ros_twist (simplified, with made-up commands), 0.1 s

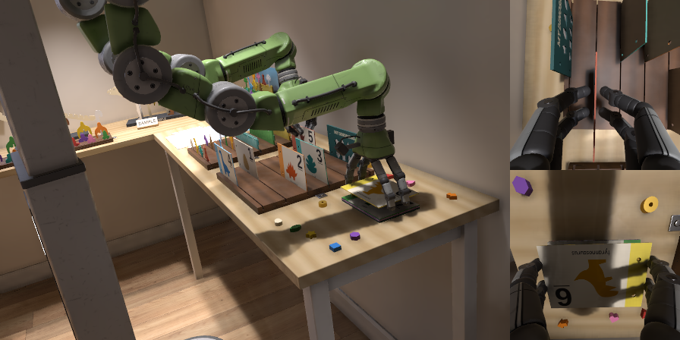R 501 -307 15, -2 0 -100, 15 99 0, 126, tips 19 -80 143, 18 80 143, -18 80 143, -18 -81 142. L 584 69 83, -8 -34 -94, -99 14 3, 13, tips 18 14 146, 18 -15 147, -18 -16 146, -18 14 147. Base. Camera -173 -1024 454, 44 83 -34, 85 -51 -16

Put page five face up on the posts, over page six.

right_twist: {linear: {x: -0.002, y: 0.003, z: -0.006}, angular: {x: 0.00, y: 0.00, z: 0.00}}
right_gripper: {position: 0.126}
right_thumb: {thumb_x: 0.000, thumb_y: 0.000, thumb_z: 0.000}
right_index: {index_x: 0.000, index_y: 0.000, index_z: 0.000}
right_middle: {middle_x: 0.000, middle_y: 0.000, middle_z: 0.000}
right_ring: {ring_x: 0.000, ring_y: 0.000, ring_z: 0.000}
left_twist: {linear: {x: 0.000, y: 0.000, z: 0.000}, angular: {x: 0.00, y: 0.00, z: 0.00}}
left_gripper: {position: 0.004}
left_thumb: {thumb_x: 0.000, thumb_y: -0.016, thumb_z: 0.000}
left_index: {index_x: 0.000, index_y: 0.014, index_z: 0.000}
left_middle: {middle_x: 0.000, middle_y: 0.000, middle_z: 0.000}
left_ring: {ring_x: 0.000, ring_y: -0.017, ring_z: 0.000}
cmd_vel: {linear: {x: 0.000, y: 0.000}, angular: {z: 0.00}}
